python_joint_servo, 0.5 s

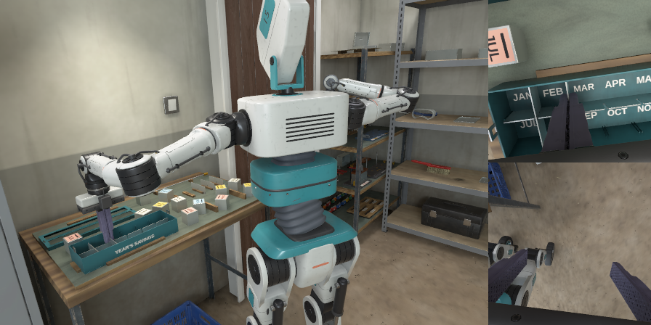R joints 104 84 -81 135 -73 105 -127, 288 -330 219, 0 0 -100, 0 -100 0, 128. L joints 103 127 -107 107 80 -86 5, 160 614 52, -1 0 -100, 40 -92 0, 1. Torso joints 405. Base. Camera -864 523 566, 89 -34 -29, -37 -93 -6
right.servo_j([1.814, 1.472, -1.417, 2.348, -1.268, 1.831, -2.224])
right.gripper.move(0.128)
left.servo_j([1.802, 2.218, -1.870, 1.865, 1.405, -1.509, 0.083])
left.gripper.move(0.001)
torso.move(0.405)
base.move(0.000, 0.000, 0.000)

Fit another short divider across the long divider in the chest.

left.servo_j([1.802, 2.215, -1.901, 1.853, 1.399, -1.478, 0.078])
left.gripper.move(0.014)
